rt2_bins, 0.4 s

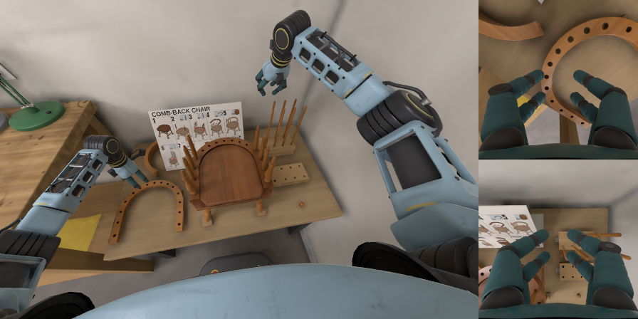R 678 -199 381, 43 1 -90, 3 -100 0, 24, tips 19 -20 131, 19 20 131, -19 20 131, -19 -20 131. L 509 370 111, 0 0 -100, -75 -66 1, 39, tips 19 28 131, 19 -27 130, -19 -27 130, -19 26 130. Base. Head -8 54. Camera 126 -9 717, 58 -8 -81, -14 -99 0

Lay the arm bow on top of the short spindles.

0 128 128 128 128 128 128 200 128 128 128 128 128 128 128 128 128 128 128 128 135 136 115 130 128 83 142 128 128 128 128 128 128 128 128 128 128 128 128 128 128 128 128 128
